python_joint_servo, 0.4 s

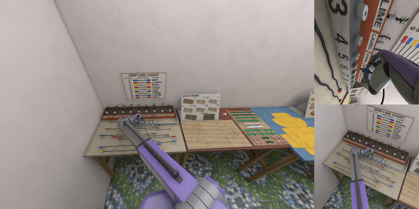R joints -27 73 271 -71 -82 30, 767 128 78, -18 -90 -41, 98 -18 -3, 0, tips 17 36 105, 20 57 103, 7 32 69, -8 28 63, -17 31 56. Torso joints 704. Base. Camera 39 153 893, 74 -17 -64, -23 -97 0
arm.servo_j([-0.463, 1.265, 0.271, -1.247, -1.433, 0.519])
arm.gripper.move(0.000)
arm.move_thumb(0.017, 0.036, 0.105)
arm.move_index(0.020, 0.057, 0.103)
arm.move_middle(0.007, 0.032, 0.069)
arm.move_ring(-0.008, 0.028, 0.063)
arm.move_little(-0.017, 0.031, 0.056)
torso.move(0.704)
base.move(0.000, 0.000, 0.000)

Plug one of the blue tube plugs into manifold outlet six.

arm.servo_j([-0.468, 1.253, 0.270, -1.273, -1.428, 0.571])
arm.move_thumb(0.019, 0.048, 0.097)
arm.move_index(0.021, 0.047, 0.097)
arm.move_middle(0.007, 0.033, 0.069)
arm.move_ring(-0.008, 0.029, 0.062)
arm.move_little(-0.016, 0.031, 0.056)
